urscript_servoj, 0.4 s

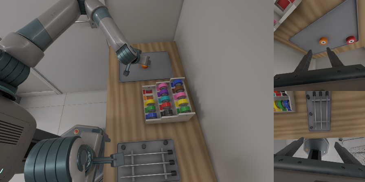R joints 98 17 -79 119 -77 98 -77, 442 -5 1061, 0 0 -100, 0 -100 0, 128. L joints 106 71 -122 122 52 -92 -49, 534 557 926, 25 57 -79, -95 28 -10, 60. Torso joints 689. Base. Camera 575 7 1556, -8 47 -88, 99 11 -3
servoj([1.7101, 0.3045, -1.3807, 2.0790, -1.3419, 1.7067, -1.3386]) # right
rq_move(0) # right
servoj([1.8538, 1.2345, -2.1364, 2.1268, 0.8992, -1.6007, -0.8636]) # left
rq_move(136) # left
set_torso([0.689])
set_base([0.000, 0.000, 0.0000])

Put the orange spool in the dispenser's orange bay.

servoj([1.7109, 0.3063, -1.3870, 2.0806, -1.3437, 1.7009, -1.3398]) # right
servoj([1.6021, 1.2640, -2.1499, 2.0636, 0.5146, -1.5304, -0.9509]) # left
set_torso([0.691])
set_base([0.000, 0.000, 0.0001])
